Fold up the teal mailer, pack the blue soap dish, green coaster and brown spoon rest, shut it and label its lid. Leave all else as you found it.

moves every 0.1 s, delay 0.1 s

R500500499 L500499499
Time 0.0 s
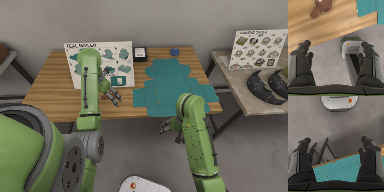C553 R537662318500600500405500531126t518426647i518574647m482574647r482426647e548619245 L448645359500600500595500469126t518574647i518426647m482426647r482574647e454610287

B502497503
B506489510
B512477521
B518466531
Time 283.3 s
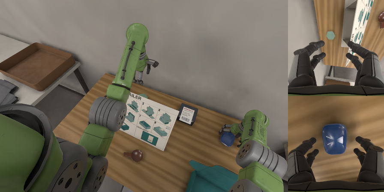C553 R635714333502600501573500432102t519441646i518559647m482560647r482440646e588618279 L495632386506599513457514411059t519538647i518462646m482463646r482538647e469599310

R497513499500496501500t500504501i500493501m500494501r500508501
R496516499t500501500i500498500m500499500r500502500
R498514499500499500500t500503501i500494501m500495501r500506501
R499508498t500499500i500502500m500501500r500498500
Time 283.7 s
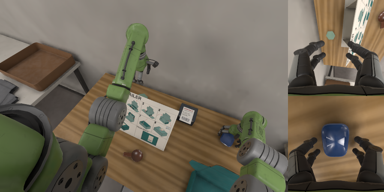C553 R634719333500600501576500435096t519443647i518555647m482556647r482445647e590617282 L495632386506599513457514411059t519538647i518462646m482463646r482538647e469599310

R499501499
Ri500503499m500502499
Rt500503499i500499499m500500499r500502499
Rt500509500i500493500m500494500r500508500
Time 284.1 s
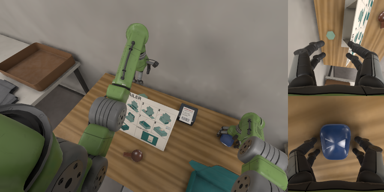C553 R634721333501600501576500435098t519443647i518556647m482556647r482444647e590617282 L495632386506599513457514411059t519538647i518462646m482463646r482538647e469599310

Rt500513500i500488500m500489500r500511500
Ri500488500m500489500r500512500
Rt500506500i500489500m500489500r500512500
Rt500503500i500489500m500489500r500511500
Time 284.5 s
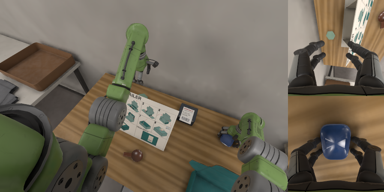C553 R634721333501600501576500435073t519455647i518545647m482546647r482456647e590617282 L495632386506599513457514411059t519538647i518462646m482463646r482538647e469599310

Rt500504500i500501500m500495500r500499500
Rt500497500i500495499r500505499
Rt500504500i500486498m500487498r500516498
Rt500511499i500476496m500478496r500526496
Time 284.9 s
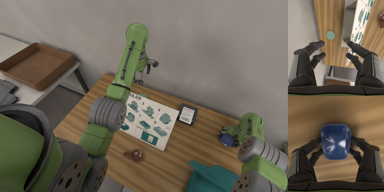C553 R634721333501600501576500435072t519455647i518543646m482542647r482457647e590617282 L495632386506599513457514411059t519538647i518462646m482463646r482538647e469599310

Rt500513498i500476496m500477495r500526495
Rt500513499m500482497r500520497
Rm500484498r500517497
Rt500512499
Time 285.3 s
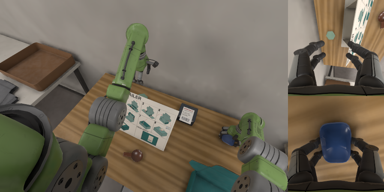C553 R634721333501600501576500435065t519457646i518538646m482535646r482464646e590617282 L495632386506599513457514411059t519538647i518462646m482463646r482538647e469599310

hold
hold
R499485499e493507493
R499469498
R498460497t500513499i500479496m500494499r500508498
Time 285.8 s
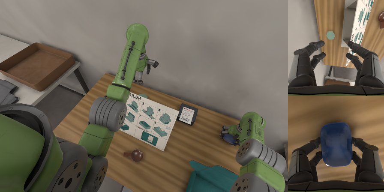C553 R634716333501600501576500435063t519458646i518537646m482523644r482477644e587621278 L495633386506599513457514411059t519538647i518462646m482463646r482538647e469599309

R498458497m500497499r500497501
R498458499t500507500i500485498m500501500r500490502
R499460499t500504500i500489499m500507501r500497501
R499474500t500502500i500492499m500510502r500498500
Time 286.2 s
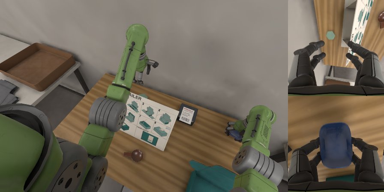C553 R634699333501600502576500435063t519458647i518537646m482523644r482472645e584619274 L495633387506599513457514411059t519538647i518462646m482463646r482538647e469599310

Rt500506499i500490498m500505501r500503499
R499498499t500510499i500484497m500494498r500508498
Rt500512499i500483497m500490497r500509498
R499495498500498500500t500521497i500472494m500482495r500517496 L499499498
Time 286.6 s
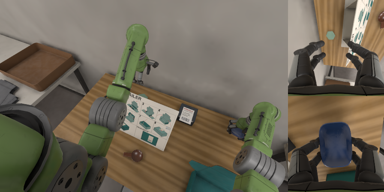C553 R634696333501600501576500435062t519458646i518537646m482523644r482478644e584618274 L495633386506599513457514411059t519538647i518462646m482463646r482538647e469599310

R496474499501487498500i500473494m500487497r500511498
R493452500502475495500t500515498i500477495m500497500r500501501e487499491
R491440501502469494500t500511499i500482497m500504502r500491503e486498491
R490439501501469495500t500508500i500485498m500507503r500489503e490492494 Le501501502
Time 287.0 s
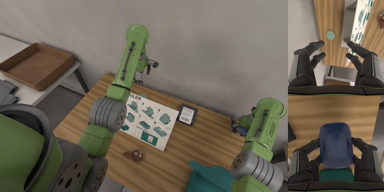C553 R632681333506600505591496460060t519460646i518536647m482519643r482482644e579618270 L495633386506599513457514411059t519538647i518462646m482463646r482538647e469599309

R489438502502468495500t500507500i500488498m500508502r500495501
R487440502502468495500t500505500i500489499r500497501
R483443502501468495500i500491499m500504501r500498500
R478444502501468495500i500490499m500501500r500499500
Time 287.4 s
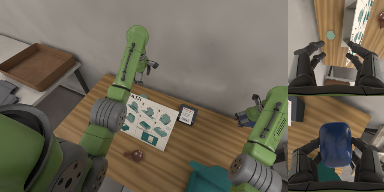C553 R627657334511599512599489504062t519459647i518537647m482527646r482475646e575614267 L495634386506599513457514411059t519538647i518462646m482463646r482538647e469600310

R470447502502468495500t499508499i500487498m500497499r500502499
R464450502502468495500t499510499i500485497m500495499r500505499
R460452502502468495500i500484497m500495499r500505499
R461457502501470496500t500509499m500497499r500503499
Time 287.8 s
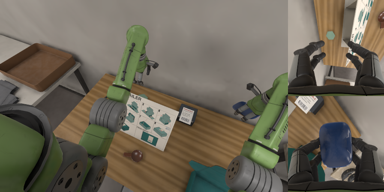C553 R613635336512597520586480547061t518459646i518537647m482524645r482478645e569609264 L495634386506599513457514411059t519538647i518462646m482463646r482538647e469600310

R474474502500481498500t500507499i500487498m500501500r500499500
R490490501t500506500i500489498m500504501r500496501
Rt500505500i500490499m500506502r500495501
Rt500504500i500491499m500503501r500496501
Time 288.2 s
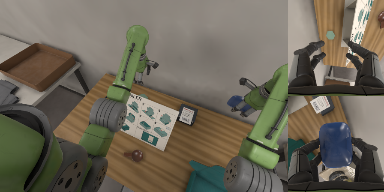C553 R607629337510597522576478561062t518459647i518537647m482527646r482476645e567606264 L495634387506599513457514411059t519538647i518462646m482463646r482538647e470600310

Rt500507500i500489499m500499500r500499500
Rt500511499i500484497m500493498r500505499
R498498498t500512499i500482497m500491498r500508498
R498498498m500494498
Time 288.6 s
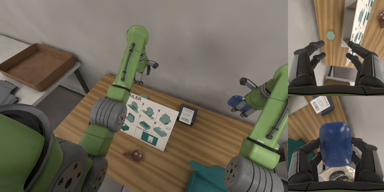C553 R607629336510597522576478561061t518460647i518537647m482524645r482478645e567606264 L495634386506599513457514411059t519538647i518462646m482463646r482538647e469600310

Rt500508499i500484497m500501500r500501500
Rt500507499i500487497m500505501r500495501
Rt500505500i500489498m500507502r500493502
Rt500504500i500491499m500504501
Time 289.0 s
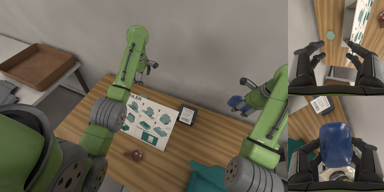C553 R607629336510597522576478561062t518459646i518537647m482526646r482476645e567606264 L495634386506599513457514411059t519538647i518462646m482463646r482538647e469600310

Ri500492499 B500502497
Rt501508499i500488498m500496499r500502499 B499508486
Rt501512499i500483497m500491498r500508498 B498516471
R497498498501500499500t500513499i500481497m500491498r500509498 B498525456
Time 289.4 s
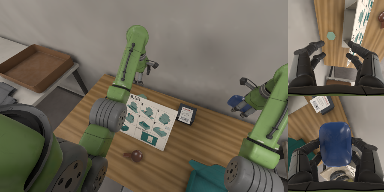C553 R607629336510597522576479561061t519459646i518537647m482525645r482476645e565605264 L494634386506599513457514411059t519538647i518462646m482463646r482538647e468600310

Rt500510499i500483497m500496499r500505499 B498532444
Rt500507499i500486497m500503500r500498500 B497538434
Rt500506499i500488498m500506501r500494501 B497541428
Rt500505500i500490499m500507502 B497542426
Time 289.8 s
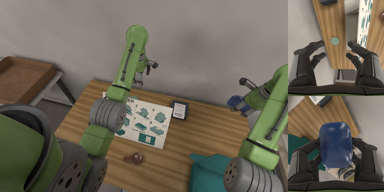C553 R607629336511597523576477561061t519459646i518537647m482525645r482478645e566606264 L495634387506599513457514411059t519538647i518462646m482463646r482538647e469600310

Rt500504500i500492499m500504501r500495501 B498541427
Ri500491499m500501500 B498539431
R501500500t500509500i500487498m500495499r500502500 B498534439
Rt500512499i500483497m500491498r500508498 B498528450
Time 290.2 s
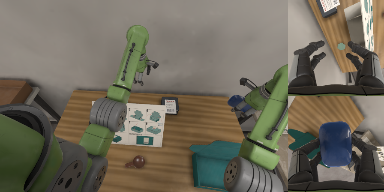C553 R607629336511597523576477561062t519459647i518537647m482528646r482474646e567606264 L495634387506599513457514411059t519538647i518462646m482463646r482538647e470600310

Rt500513499i500481496m500490498r500509498 B498520465
Rt500510499i500483497m500496499r500505499 B499511480
Rt500506499i500487498m500505501r500496501
Rt500505500i500489499m500508502r500493502
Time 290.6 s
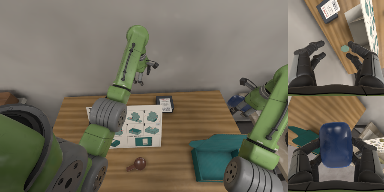C553 R608628336511597523576477561061t519460647i518537647m482523645r482480645e568606264 L496634386506599513457514411059t519538647i518462646m482463646r482538647e471600310

Rt500504500i500491499
Rt500504500i500492499m500503501r500495501
Rt500505500i500491499m500499500r500499500
Rt500509499i500487498m500494499r500504499
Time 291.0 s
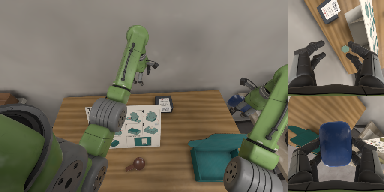C553 R607629336510597523576477561062t519459647i518537647m482529646r482474646e566606264 L495634386506599513457514411059t519538647i518462646m482463646r482538647e469600310

Rt500511499i500484497m500492498r500507498
Rt500510499
Rt500507500i500487498m500499500r500501500
Rt500505500i500489498m500504501r500496501
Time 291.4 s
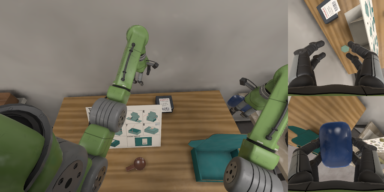C553 R607629336511597523576477561061t519460647i518537647m482523645r482479645e567606264 L495634386506599513457514411059t519538647i518462646m482463646r482538647e470600310

Rt500504500i500490498m500506501r500494501 L497500499500499500500t500502500i500498500m500498500r500502500
Ri500492499m500504501 L478505503499488500500t500508500i500492500m500492500r500508500
Rm500502500 L456512507497476499500t500513500i500487500m500487500r500513500
Rt500508499i500488498m500496499r500503499 L443516510496470499500t500516500i500483500m500483500r500517500
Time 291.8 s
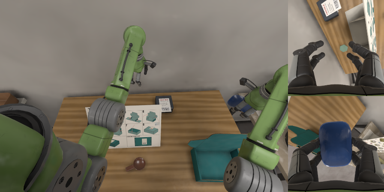C553 R607629336510597523576477561062t519459647i518537647m482528646r482473646e566606264 L486637388504599511473512405073t519545647i518456647m482456647r482544647e466601310

Rt500511499i500483497m500492498r500508499 L441516510496469499500t500517500i500482500m500482500r500518500
Rt500511499i500482497m500491498r500508498 L442516510497469500500
Rt500509499i500484497m500497499r500504499 L444519510497468500500e480503510
Rt500507500i500487498m500503501r500498501 L449525509497469500500e482507512
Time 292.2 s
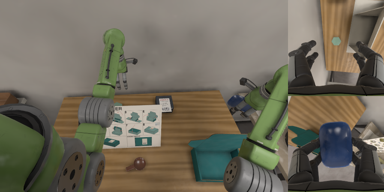C553 R607629336511597523576477561060t519460647i518536647m482522645r482480644e567606264 L462644393501600507519506402107t519561647i518439647m482439647r482561647e458600313

Rt500505500i500489498m500507502r500494502 L454533508497470500500
Rt500504499i500491498 L465543505497471500500
Rt500504500i500493499r500495501 L478551503498474500500
Rm500501500 L490557501499484501500
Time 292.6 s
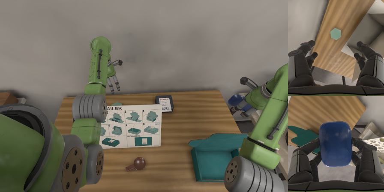C553 R607628336511597523576477561062t519459646i518536647m482529647r482474646e567605264 L447661395501600501557501418108t519562647i518438647m482438647r482562647e452604317

Rt500507500i500490498m500497499r500501499 L497560499
Rt500510499i500486498m500493498r500506498 L501560498
Rt500511499i500484497m500492498r500508498 L502560499
Rt500509499m500495499r500505499 L502559499
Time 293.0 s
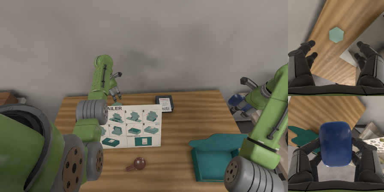C553 R607628336511597523576477561060t519460647i518536647m482524645r482478645e567605264 L446686396500600500562500421108t519562647i518438647m482438647r482562647e451614319

Rt500507499i500487498m500501500r500500501 L501557499
Rt500505500i500489498m500505501r500495501 L501538499
Rt500504500i500490499m500506501
Rt500503500i500492499m500504501r500495501
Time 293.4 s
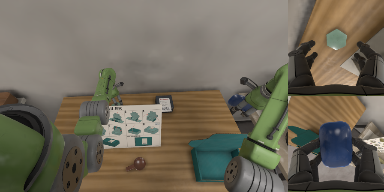C553 R607628336511597523576477561061t519459647i518536647m482527646r482476646e567605263 L446703395500600500561501421108t519562647i518438647m482438647r482562647e451618320

Rt500504500m500501500r500498500 L502499498
Rt500508499i500487498m500495499r500503499 L502501498t500497500i500502500m500502500r500499500
Rt500511499i500484497m500491498r500508498 L501513499t500496500i500504501m500504501r500497501
Rt500512499i500483497r500508498 L500527499t500489501i500514502m500514502r500487502
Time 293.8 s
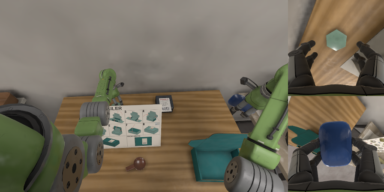C553 R607628336511597523576477561060t519460646i518536647m482525645r482476645e567605264 L446705396500600501561501421104t519560647i518439647m482440647r482561647e451618321

Rt500509499i500485497m500498499r500503499 L499536499t500499500i500502500m500501500r500498500
Rt500506500i500487498m500504501r500497501 L500537499501500500500t500495501i500509501m500509501r500491501
Rt500504500i500489499m500506502r500494502 L500530499t500505499i500494498m500494498r500505498
Ri500491499m500506502 L500521498i500495499m500495499
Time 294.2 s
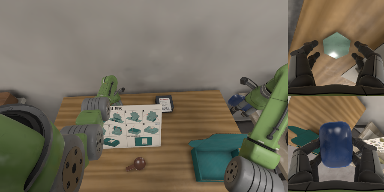C553 R607628336511597523576477561061t519460647i518536647m482526646r482477645e567605263 L446720395500600501561501421092t519555648i518447648m482447648r482554648e451618327

Rt500503500i500492499m500503501r500496501 L500510498m500494499e499488515
Ri500493499r500497500 Le500492509
Rt500504500i500491499m500499500r500499500
Rt500508499i500488498m500496499r500503499 Lt500494500i500502500m500502500r500497501
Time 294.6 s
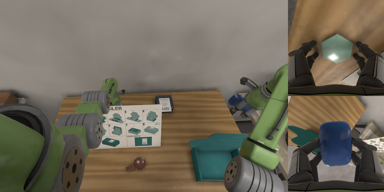C553 R607628336511597523576477561062t519459647i518537647m482529647r482473646e567605264 L446722396500600501561501421102t519559647i518441647m482441647r482558646e450615332

Rt500510499i500485497m500493498r500507498 Lt500489500i500508500m500507500r500491501
Lt500487500i500512500m500511500r500487501
Rt500507500i500487498m500499500r500502500 Lt500492500i500512500m500511500r500487501
Rt500505500i500489498m500503501r500497501 Lt500501500i500512500m500512500r500487500
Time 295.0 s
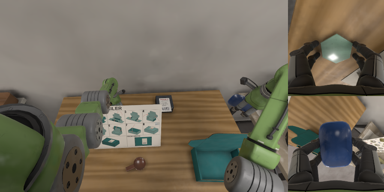C553 R607628336511597523576477561060t519460647i518536647m482524645r482478645e567605264 L446722396500600501561501421080t519547647i518451647m482450647r482554646e450615332

Rt500504500i500491499m500505501r500494502 Lt500509500i500499500m500512500r500487500
Rt500504500i500493499m500503500 Li500498500m500511500r500487501
Rt500503499m500503500 Lt500498500i500505500m500505500r500493501
Rt500505499i500491498m500499499r500501499 Lt500485500i500521498m500518498r500479500
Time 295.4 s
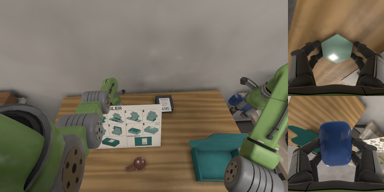C553 R607628337511597523576477561061t519459647i518537647m482528646r482473646e567605264 L446722396500600501561501421086t519554647i518452647m482455647r482551646e450615332

Rt500509499i500487498m500495499r500505498 Lt500475498i500534494m500531494r500466496
Rt500511499i500485497m500492498r500508498 Lt500476497i500535492m500535492r500460493
Rt500510499 Li500534493
Rt500507500i500487498m500499500r500501500 Lm500533493r500461494
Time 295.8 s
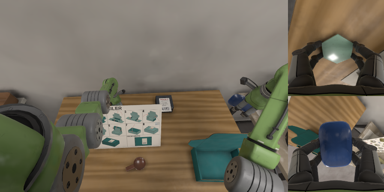C553 R607628337511597523576477561059t519461646i518536647m482524645r482479645e567605264 L446722396500600501561501421076t519549646i518457646m482458646r482550646e450615332

Rt500505500i500489498m500504501r500496501 Lt500477498
Rt500504500i500491498m500506501r500494501
Rt500503500i500492499m500504501
Ri500493499r500496501
